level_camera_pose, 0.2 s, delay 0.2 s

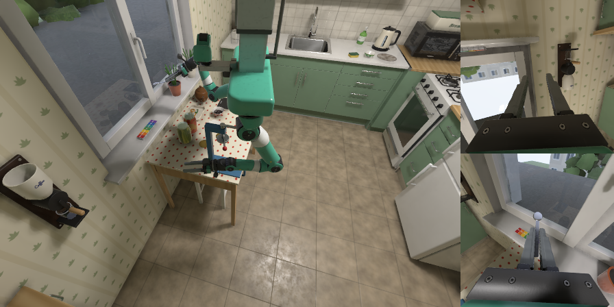R -406 669 1232, -87 42 -26, -28 2 96, 8. L -243 888 692, -99 10 -1, 1 0 -100, 38. Base. Camera 1174, 0 75 67, 100 0 0
R398667558413542474472502596008 L439722423401510499501500400038 B500500500

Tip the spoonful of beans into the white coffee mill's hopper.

R424697582414550496498503600000
